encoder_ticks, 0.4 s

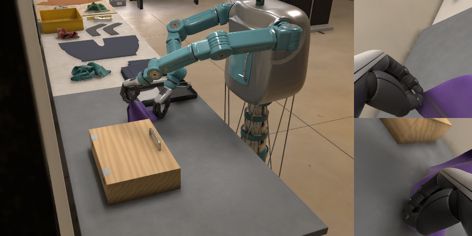R joints 78 18 -109 88 33 -51 79, 511 -26 864, 1 0 -100, 95 32 1, 0, tips 15 44 121, 20 53 123, 4 54 123. L joints 97 -2 -136 43 150 -17 -25, 665 -16 977, 13 -12 -98, -73 66 -17, 0, tips 15 -42 122, 21 -55 124, 4 -54 124. Torso joints 372. Base. Camera 1010 1498 1736, -31 -82 -48, -94 35 0
2938,2258,804,3053,2420,1463,2952,0,15,44,121,20,53,123,4,54,123,3153,2029,499,2542,3750,1858,1761,0,15,-42,122,21,-55,124,4,-54,124,372,0,0,2048

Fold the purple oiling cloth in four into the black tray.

2939,2259,804,3055,2421,1463,2951,0,17,53,118,20,45,121,4,52,122,3153,2028,499,2542,3750,1858,1761,0,17,-55,118,20,-46,121,4,-51,122,372,0,0,2048
